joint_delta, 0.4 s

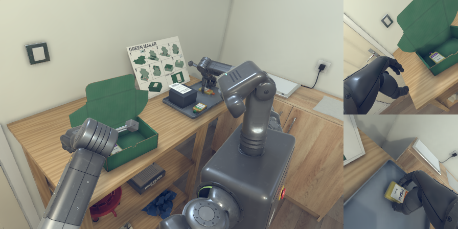R joints 121 66 -121 62 65 -83 89, 510 -675 878, 0 0 -100, -2 -100 0, 46, tips 15 14 124, 24 76 125, 6 76 125, -10 40 60, -21 39 54. L joints 97 70 -51 130 79 -84 44, 441 241 1041, 21 -5 -98, -94 25 -21, 42, tips 15 -19 125, 23 -75 125, 6 -75 125, -10 -40 66, -22 -39 60. Torso joints 181. Base. Camera -9 509 1531, 44 -70 -56, -81 -58 9

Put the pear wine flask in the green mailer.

R565490489488505456461485t502527494i499485497m500486496r500501497l500501498 L501500501500501499500500t500499500m500500500r500500500l500500500 B500500500
